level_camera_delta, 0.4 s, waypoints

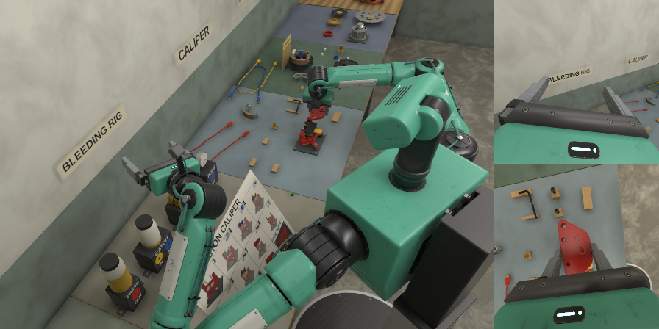R 236 960 1246, 13 94 33, 92 0 -38, 56. L -258 600 641, -66 7 75, 74 22 64, 110. Base. Camera 1099, -4 71 70, 100 6 0

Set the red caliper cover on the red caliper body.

R461512461500502499490 L499500499500500500500 B500500500
